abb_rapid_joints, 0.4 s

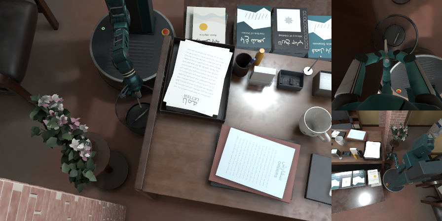R joints -10 -7 123 20 -69 151, 419 100 501, 20 6 -98, -76 -62 -19, 5, tips 0 -12 152, 9 5 152, -9 5 152. Torso joints 339. Camera 992 368 2159, -29 -6 -96, -9 100 -4
MoveAbsJ [-10.2,-7.1,123.0,20.3,-68.7,150.7], vmax, fine, tool0;
g_MoveTo 5.3;
Set_thumb [0.0,-11.9,151.7];
Set_index [9.0,5.2,152.2];
Set_middle [-9.1,5.2,152.0];
Set_torso [339.4];

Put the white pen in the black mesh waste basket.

MoveAbsJ [-10.2,-6.9,123.8,20.2,-69.7,151.1], vmax, fine, tool0;
g_MoveTo 0.0;
Set_thumb [0.0,-4.5,148.3];
Set_index [1.1,-1.7,147.7];
Set_middle [-0.1,-2.8,147.0];
Set_torso [297.7];
